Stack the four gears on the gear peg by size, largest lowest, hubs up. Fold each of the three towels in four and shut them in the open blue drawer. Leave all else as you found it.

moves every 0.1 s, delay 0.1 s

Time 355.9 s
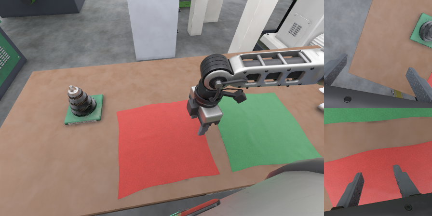C552 R528606316500600500523500403055e599541307 L381547295490599513595505530110e381492217 E481552

L496499505514506508500e496508479
L497497508517507508500e496512477
L500494511519509509500e495516475
L503490513521510509500e495519476
L504486516524510509500e495522477
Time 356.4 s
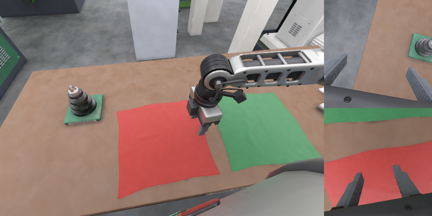C552 R528606316500600500523500403055e599541307 L379545300479587544597513520110e379497205 E481552

L504482518525511509500e495526478
L504478520526512508500e495531482
L502474521526511508500e495533485
L501472521527511509500e496534490
L501471521527511510500e496536494
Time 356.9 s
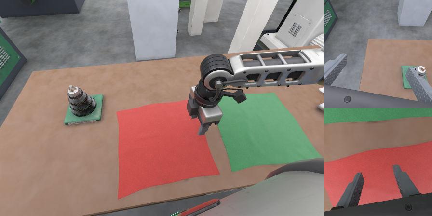C552 R528606316500600500523500403055e599541307 L381533310480553582597523509110e377511195 E481552

L503471521527512511500e495537500
L507471521526512512500e495539507
L517470521526513514500e497539515
L528471521525515515500e497535519
L540472519525518517500e499532526
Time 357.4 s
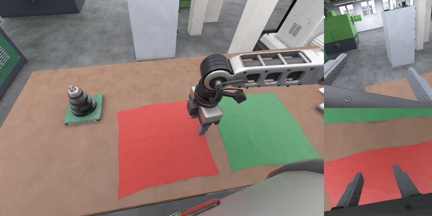C552 R528607316500600500523500403055e599541307 L386518321496505600590543502110e375531196 E481552

L553472516526519519500e500528531
L565474512526521521500
R500501500 L577477507525523523500
L585481500525524525500
L592487491525525527500e505505546
